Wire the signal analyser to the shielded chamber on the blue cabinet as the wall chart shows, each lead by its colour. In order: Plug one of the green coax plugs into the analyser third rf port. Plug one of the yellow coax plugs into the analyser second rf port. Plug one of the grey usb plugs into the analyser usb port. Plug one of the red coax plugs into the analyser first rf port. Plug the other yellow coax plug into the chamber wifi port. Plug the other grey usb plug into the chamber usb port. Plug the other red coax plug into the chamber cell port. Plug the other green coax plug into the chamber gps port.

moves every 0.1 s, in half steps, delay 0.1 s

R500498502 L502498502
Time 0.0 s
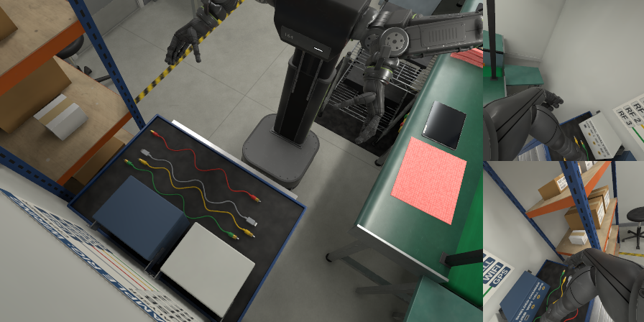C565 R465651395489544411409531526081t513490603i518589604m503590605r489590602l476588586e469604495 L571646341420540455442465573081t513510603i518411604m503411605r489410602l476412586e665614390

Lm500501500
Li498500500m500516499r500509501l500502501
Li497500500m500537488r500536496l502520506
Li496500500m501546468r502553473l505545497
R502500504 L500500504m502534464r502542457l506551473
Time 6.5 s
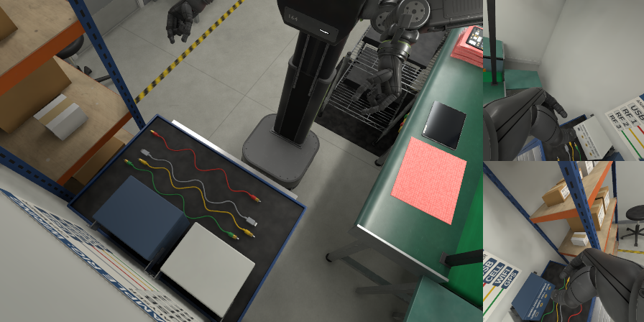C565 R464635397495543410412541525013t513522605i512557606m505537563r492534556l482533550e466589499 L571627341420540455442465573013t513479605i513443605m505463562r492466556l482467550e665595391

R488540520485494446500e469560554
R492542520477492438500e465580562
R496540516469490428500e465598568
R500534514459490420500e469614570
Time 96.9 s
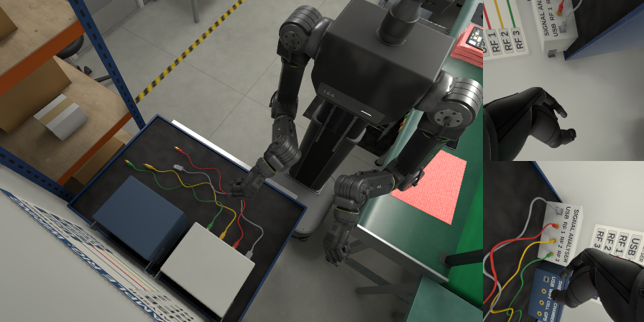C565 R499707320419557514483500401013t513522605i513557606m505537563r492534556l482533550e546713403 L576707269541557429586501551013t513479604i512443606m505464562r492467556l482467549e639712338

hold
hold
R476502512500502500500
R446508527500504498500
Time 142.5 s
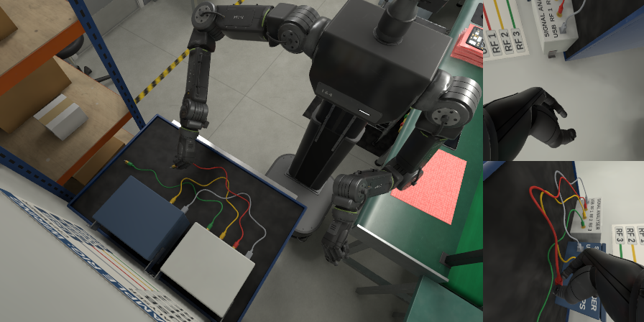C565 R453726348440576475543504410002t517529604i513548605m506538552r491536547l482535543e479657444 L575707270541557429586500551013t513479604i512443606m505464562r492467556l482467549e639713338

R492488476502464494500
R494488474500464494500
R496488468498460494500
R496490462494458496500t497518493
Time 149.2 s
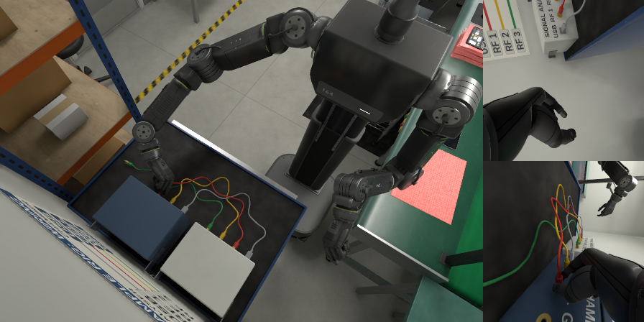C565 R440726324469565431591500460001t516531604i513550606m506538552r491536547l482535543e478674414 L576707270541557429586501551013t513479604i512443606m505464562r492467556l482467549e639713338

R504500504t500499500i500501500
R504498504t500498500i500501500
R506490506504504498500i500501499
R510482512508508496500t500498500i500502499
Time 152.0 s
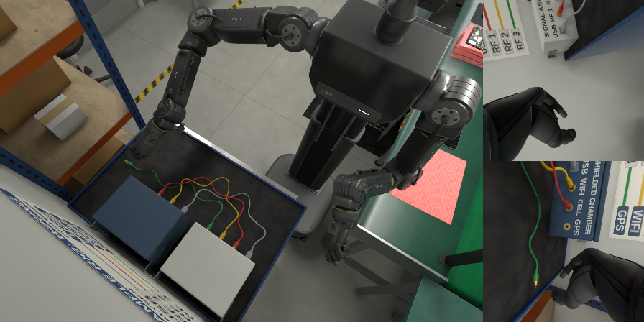C565 R416720360426565517479501402012t513522604i513558605m505536562r491534556l482533550e479663439 L575707270541557429586500551013t513479604i512443606m505464562r492467556l482467549e639713338

R466518502500544506500
R470526482500542504500
R476530468500538502500
R480526466500534502500
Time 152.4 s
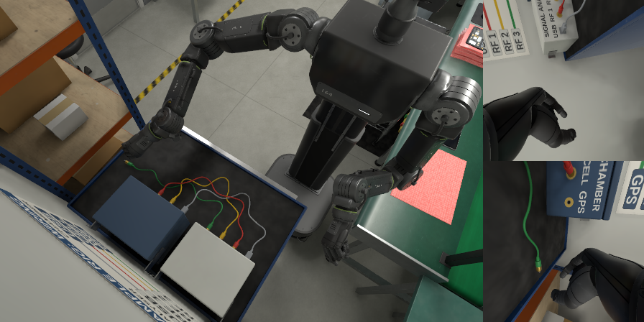C565 R410723361431563535455499411012t513522604i513558605m505536562r491534556l482533550e481674429 L575707270541557429586500551013t513479604i512443606m505464562r492467556l482467549e639713338

R486520472502526502500
R492514480502518500500
R498510488502510500500
hold
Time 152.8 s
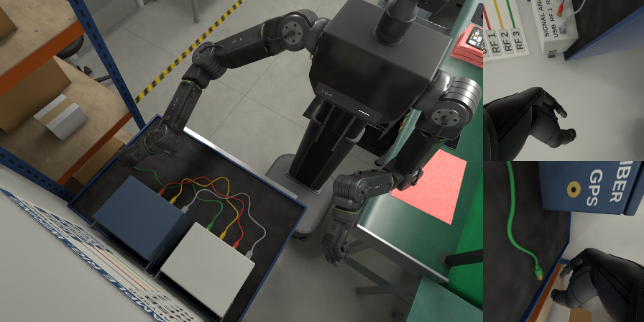C565 R407727356437563545442500419012t513522604i513558605m505536562r491534556l482533550e482679420 L575707269541557429586500551013t513479604i512443606m505464562r492467556l482467549e639713338

R504500498500502500500
R504498500
hold
hold
R504516498500494500500
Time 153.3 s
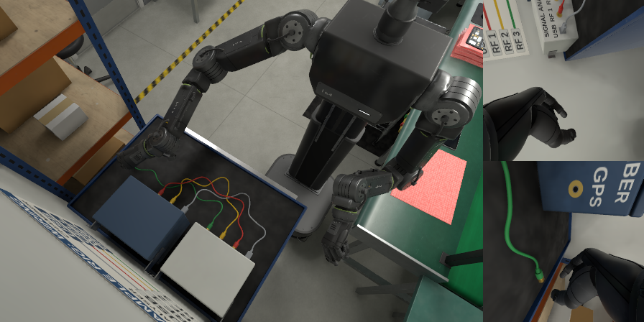C565 R407728356437563546441500419012t513522604i513558605m505536562r491534556l482533550e482680419 L575707270541557429586500551013t513479604i512443606m505464562r492467556l482467549e639713338

R504534496500488500500
R504544496500486500500
R504542498
R504532500500494500500
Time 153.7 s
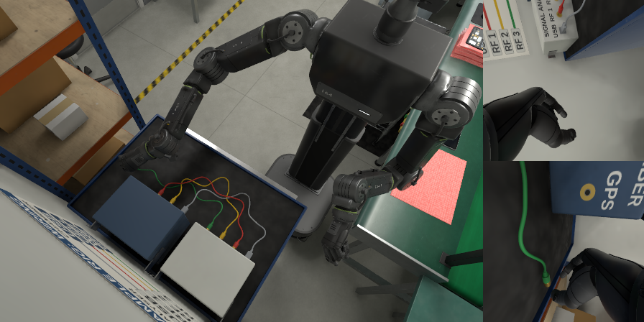C565 R407734355435563542446500416012t513522604i513558605m505536562r491534556l482533550e483682418 L575707270541557429586500551013t513479604i512443606m505464562r492467556l482467549e639713338

R504522500
R504510500
R504504500
hold
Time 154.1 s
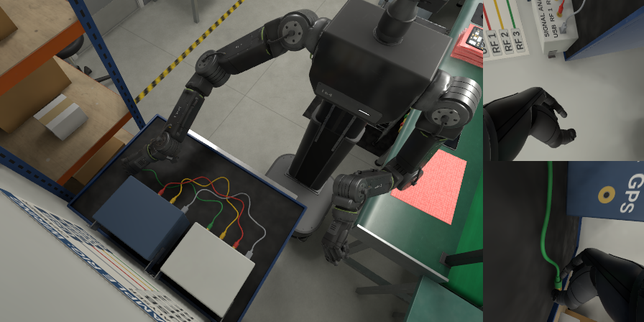C565 R407738355434563541447500415012t513522604i513558605m505536562r491534556l482533550e484683417 L575707270541557429586500551013t513479604i512443606m505464562r492467556l482467549e639713338

hold
Rt500501500i500498500
Rt500503500i500495500
hold
Rt500503501i500495500
Rt500503501i500495500
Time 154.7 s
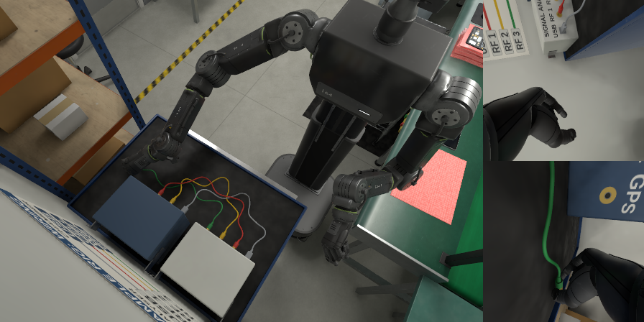C565 R407738355434563541447500415008t513524604i513554606m505536562r491534556l482533550e484683417 L575707270541557429586500551013t513479604i512443606m505464562r492467556l482467549e639713338

Rt500504500i500494500
Rt500506500i501494500
Rt500506500i501495500
Rt501507498i502492497m500500499r500500499
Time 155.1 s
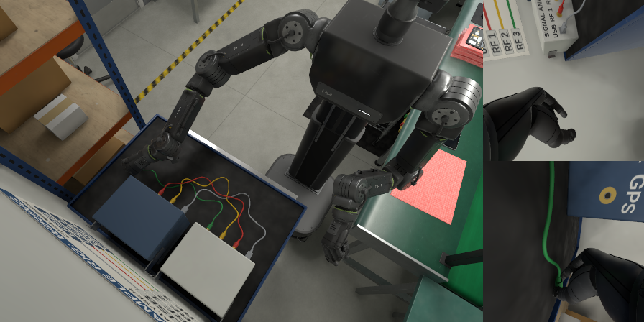C565 R407738355434563541447500415003t512527605i513550606m505536562r491534556l482533550e484683417 L575707270541557429586501551013t513479604i512443606m505464562r492467556l482467549e639713338

Rt502514495i503485494m500500497r500500497l500500498
R502498502t502515494i503484493
R504488506500494500500t502516493i503483492m500500497l500500498
R508478510500486500500t502517493i502481491m500500497r500500498l501500498
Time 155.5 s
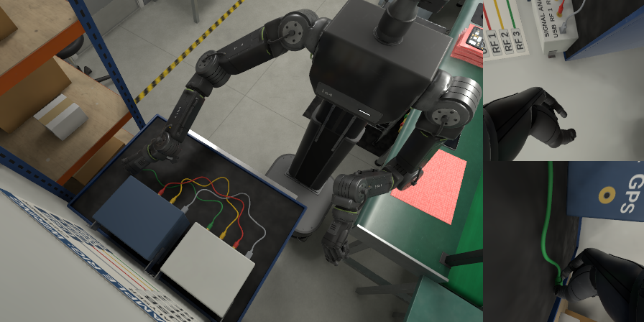C565 R407737355434563541447500415001t513529605i515549606m505536560r491533553l482533548e484682418 L575707270541557429586501551013t513479604i512443606m505464562r492467556l482467549e639713338

R514466514500476500500t502518493i499481491r500500498
R520456516500466500500t505517493i497481491m500500497r500500498l500500498
R530460508502460496500t508517493i500481491r500500498l500500498
R540472502502456492500
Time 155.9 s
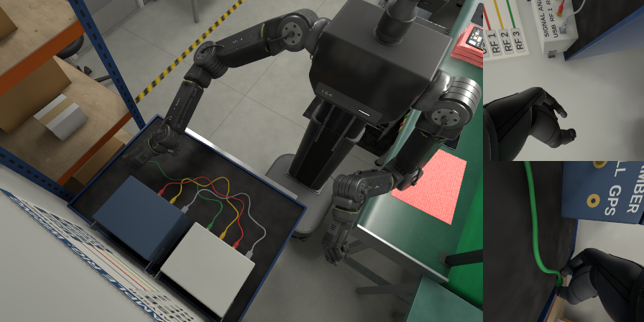C565 R409732357429563530461500408000t509530604i517548605m505536556r492533551l482533545e482676429 L575707270541557429586500551013t513479604i512443606m505464562r492467556l482467549e639713338

R544482494502454490500i501482492m500500498r500501498l500501498
R544486492502454490500
R544488490502454490500
R544488492502456488500t501519493m500501499r500501499l500501499
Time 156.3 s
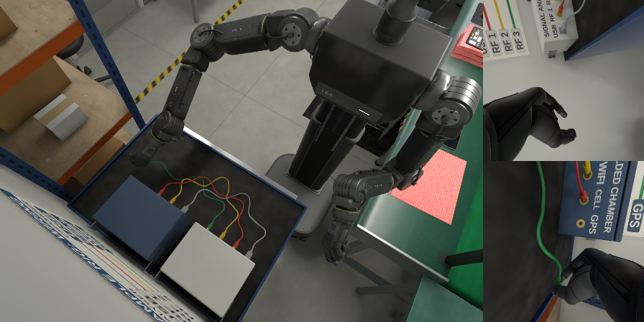C565 R416729355426567511488503401001t516528604i513548605m505536554r492534549l482534543e479667435 L575707270541557429586500551013t513479604i512443606m505464562r492467556l482467549e639713338

R542488492502456488500
R544488490502454488500
R544490490504454488500
R542488490502456488500t500519493r500501499
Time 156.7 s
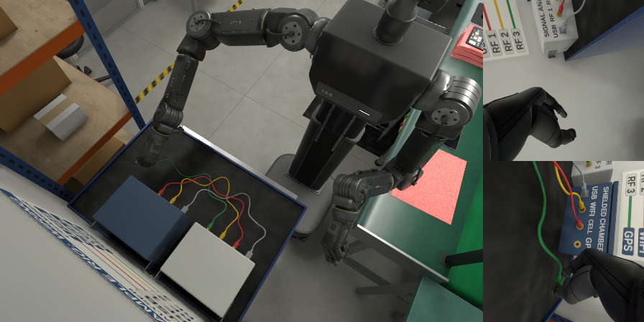C565 R424728352431572493515505401002t516529604i513548605m505537553r492535548l482535543e477658437 L575707270541557429586501551013t513479604i512443606m505464562r492467556l482467549e639713338

R534488492502464490500
R526490498500472492500
R520492500500478494500e490464490
R520492498500482496500e496486496
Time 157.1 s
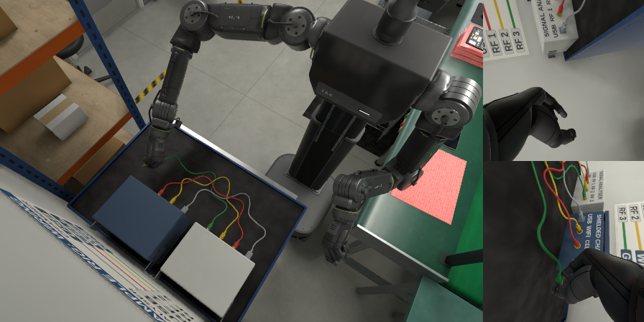C565 R429727350438576479536504407001t516529604i513548605m505537553r492536547l482535543e474650436 L575707269541557429586500551013t513479604i512443606m505464562r492467556l482467549e639713338

R522490494502478494500t499518493
R532490492504468492500t498513496i502487495
R538488488502460490500t497508497i501492497m500501499
R542486486502456488500t499510497i502490496
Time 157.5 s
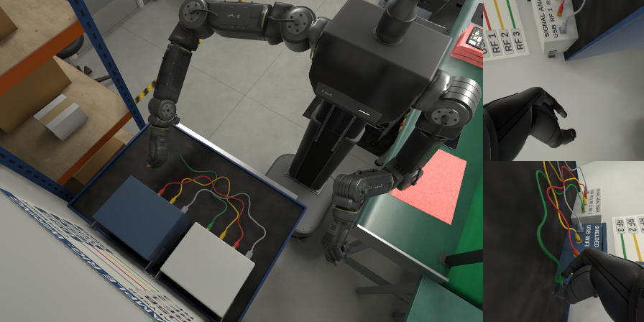C565 R433726349445578472550504414002t514528604i513548605m505538553r492536547l482535543e475651436 L575707270541557429586501551013t513479604i512443606m505464562r492467556l482467549e639713338

R538488484500456490500t500513496i502487495
R528494482496456496500t502515495i503486494
R514498478488460504500t502517494i503484494
R498504472480466512500t502518493i503482493
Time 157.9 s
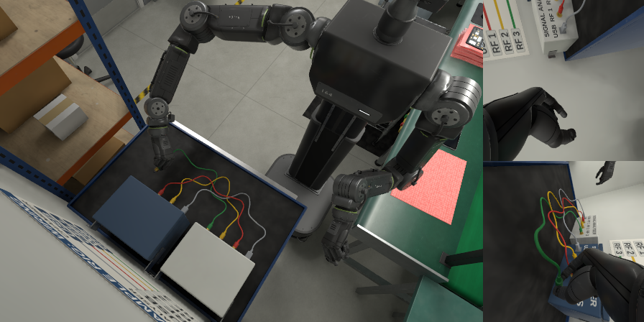C565 R439724345458580458571501430003t513528604i514548605m505538552r492536547l482535543e474655434 L575707270541557429586500551013t513479604i512443606m505464562r492467556l482467549e639713338

R488506472476472518500t502517494i502484493
R484508474476478518500t502511497i501490496
R488506478478482516500t501508498i499492497e510546478
R490506484484486512500t502508498e512540482
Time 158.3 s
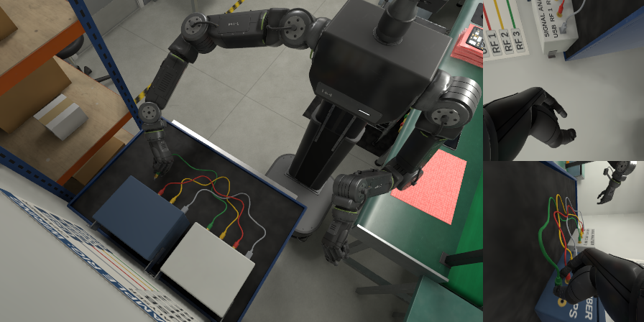C565 R437725340459569440582500443003t512528604i516548605m505538552r492536547l482535543e475662429 L575707270541557429586500551013t513479604i512443606m505464562r492467556l482467549e639713338

R496504490490492508500e510532488
R498500496494496506500t502509497
R500498498
hold
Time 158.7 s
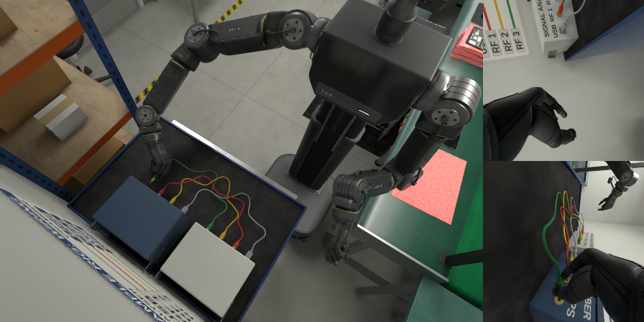C565 R435726338459563434585500448003t513528604i513549605m505538552r492536547l482535543e477666428 L575707270541557429586500551013t513479604i512443606m505464562r492467556l482467549e639713338

hold
hold
R504498498t501512496i502489496
R502498494500498500500i502488496
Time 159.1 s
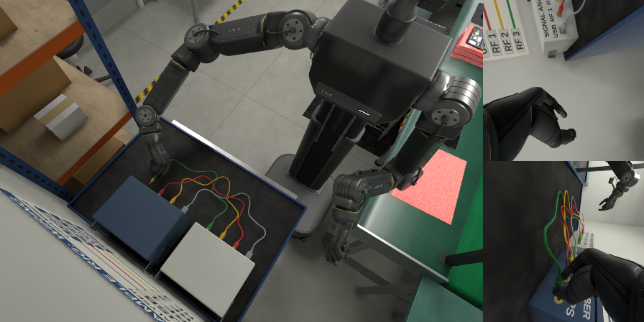C565 R435726338459563434585500448003t513528604i513549605m505538552r492536547l482535543e477666428 L575707270541557429586500551013t513479604i512443606m505464562r492467556l482467549e639713338

R502498490e502512486
R498496490e504516486
R498498490e504516486
R496498490e504514484
